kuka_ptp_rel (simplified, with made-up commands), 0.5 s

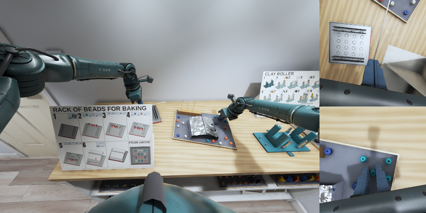R joints 77 49 -107 58 -82 39 -3, 609 -420 30, 39 6 -92, 18 -98 1, 15. L joints 104 13 -126 62 -51 60 -51, 585 72 168, 2 -22 -98, -100 -8 -1, 0. Torso joints 486. Base. Camera 114 -4 572, 76 -3 -65, -4 -100 0

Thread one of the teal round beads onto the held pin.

R: PTP_REL {A1 4.20, A2 2.69, A3 4.20, A4 6.89, A5 12.55, A6 7.09, A7 2.06}
R: GRIP(12.0)
L: PTP_REL {A1 -0.08, A2 -0.06, A3 0.01, A4 -0.13, A5 0.01, A6 0.03, A7 -0.05}
L: GRIP(0.0)
